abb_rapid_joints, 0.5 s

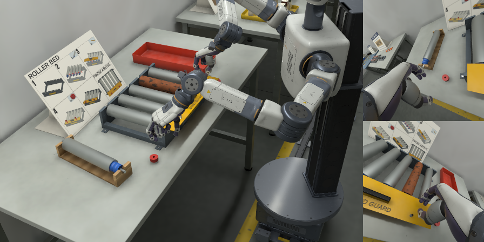R joints 125 13 -106 110 -91 92 -47, 480 -10 141, 6 9 -99, 78 -63 -1, 15, tips 16 34 122, 23 64 124, 6 64 124, -10 40 65, -21 39 59. L joints 96 58 -78 84 70 -77 35, 654 387 153, 0 1 -100, -99 -16 0, 56, tips 15 -12 125, 23 -82 126, 6 -83 125, -10 -40 66, -21 -39 60. Torso joints 569. Base. Camera 630 1476 1032, -2 -80 -60, -100 7 -5
T_ROB_R: MoveAbsJ [125.1,12.8,-106.1,110.0,-90.8,92.3,-47.1], vmax, fine, tool0;
T_ROB_R: g_MoveTo 14.7;
T_ROB_R: Set_thumb [15.8,34.0,122.2];
T_ROB_R: Set_index [23.1,63.6,124.0];
T_ROB_R: Set_middle [6.5,63.9,123.9];
T_ROB_R: Set_ring [-9.8,40.2,64.8];
T_ROB_R: Set_little [-21.3,39.2,58.9];
T_ROB_L: MoveAbsJ [95.8,57.8,-77.9,83.8,69.8,-76.7,34.6], vmax, fine, tool0;
T_ROB_L: g_MoveTo 55.7;
T_ROB_L: Set_thumb [14.6,-11.5,124.7];
T_ROB_L: Set_index [23.5,-81.8,125.7];
T_ROB_L: Set_middle [6.1,-82.6,125.4];
T_ROB_L: Set_ring [-9.9,-40.1,65.8];
T_ROB_L: Set_little [-21.5,-38.7,59.7];
Set_torso [568.7];
Set_base [0.0,0.0,0.0];

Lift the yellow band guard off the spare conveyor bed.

T_ROB_R: MoveAbsJ [119.9,0.4,-105.3,91.1,-96.6,85.8,-54.5], vmax, fine, tool0;
T_ROB_R: g_MoveTo 27.6;
T_ROB_R: Set_thumb [14.7,25.8,124.6];
T_ROB_R: Set_index [24.2,67.8,125.2];
T_ROB_R: Set_middle [6.4,68.0,125.6];
T_ROB_R: Set_ring [-9.8,40.2,66.3];
T_ROB_R: Set_little [-21.1,39.4,59.8];
T_ROB_L: MoveAbsJ [95.8,69.6,-74.3,91.3,76.3,-77.7,24.8], vmax, fine, tool0;
T_ROB_L: g_MoveTo 55.9;
T_ROB_L: Set_thumb [14.7,-11.2,124.7];
T_ROB_L: Set_index [23.5,-82.0,125.7];
T_ROB_L: Set_middle [6.0,-82.3,126.1];
T_ROB_L: Set_ring [-9.9,-40.3,65.3];
T_ROB_L: Set_little [-21.3,-38.6,59.7];
Set_base [-0.1,-0.1,0.0];
